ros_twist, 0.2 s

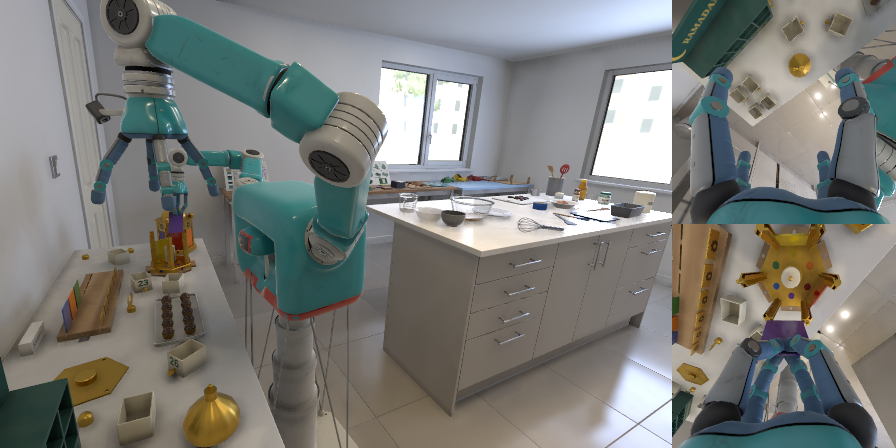R 239 -559 245, 10 5 -99, -93 36 -7, 2, tips 0 -7 122, 7 0 123, 0 8 123, -8 0 123. L 378 317 483, 0 0 -100, 0 -100 0, 126, tips 0 73 123, 73 0 123, 0 -73 123, -73 0 123. Base. Camera 433 845 577, -54 -80 -27, -83 55 4

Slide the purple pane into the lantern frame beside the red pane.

right_twist: {linear: {x: -0.004, y: 0.004, z: -0.021}, angular: {x: 0.00, y: 0.00, z: 0.00}}
right_gripper: {position: 0.000}
right_thumb: {thumb_x: 0.000, thumb_y: 0.000, thumb_z: 0.000}
right_index: {index_x: 0.000, index_y: 0.000, index_z: -0.005}
right_middle: {middle_x: 0.000, middle_y: 0.000, middle_z: 0.000}
right_ring: {ring_x: 0.000, ring_y: 0.000, ring_z: 0.000}
left_twist: {linear: {x: 0.000, y: 0.000, z: 0.000}, angular: {x: 0.00, y: 0.00, z: 0.00}}
left_gripper: {position: 0.126}
left_thumb: {thumb_x: 0.000, thumb_y: 0.000, thumb_z: 0.000}
left_index: {index_x: 0.000, index_y: 0.000, index_z: 0.000}
left_middle: {middle_x: 0.000, middle_y: 0.000, middle_z: 0.000}
left_ring: {ring_x: 0.000, ring_y: 0.000, ring_z: 0.000}
cmd_vel: {linear: {x: 0.000, y: 0.000}, angular: {z: 0.00}}
